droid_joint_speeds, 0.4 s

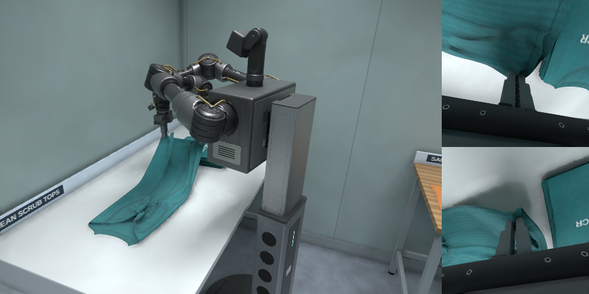R joints 105 2 -117 72 -71 21 -33, 596 -83 998, 1 -4 -100, 22 -97 4, 5. L joints 104 -17 -102 94 -69 9 36, 392 -131 999, 2 -9 -100, 23 -97 9, 3. Torso joints 777. Base. Camera -520 1059 1598, 51 -77 -39, -82 -57 3

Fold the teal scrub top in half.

[0.25, -0.02, -0.10, 0.08, 0.03, 0.22, 0.06, 0.94, 0.16, 0.07, 0.18, 0.08, -0.06, 0.12, 0.05, 0.95, -0.001, 0.000, 0.000, 0.000]
